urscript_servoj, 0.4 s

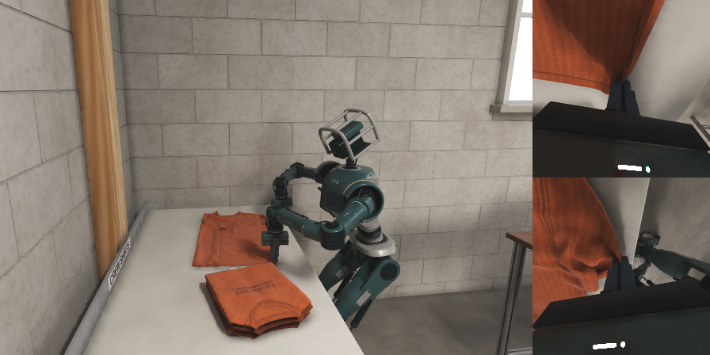R joints 76 73 -81 137 85 -90 134, 300 -256 827, -4 1 -100, -94 -34 4, 3. L joints 76 51 -80 113 81 -92 -32, 419 203 818, 1 0 -100, -100 6 -1, 4. Torso joints 290. Base. Camera 670 1663 1527, -14 -96 -23, -99 14 0
servoj([1.3188, 1.2655, -1.4206, 2.3900, 1.4921, -1.5763, 2.3429]) # right
rq_move(248) # right
servoj([1.3297, 0.8879, -1.4039, 1.9723, 1.4176, -1.6045, -0.5596]) # left
rq_move(246) # left
set_torso([0.290])
set_base([0.000, 0.000, 0.0000])

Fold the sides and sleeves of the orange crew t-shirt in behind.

servoj([1.3761, 1.2980, -1.3602, 2.3891, 1.5903, -1.6357, 2.3474]) # right
rq_move(254) # right
servoj([1.3550, 0.8844, -1.3835, 1.9735, 1.4469, -1.6347, -0.5564]) # left
rq_move(255) # left
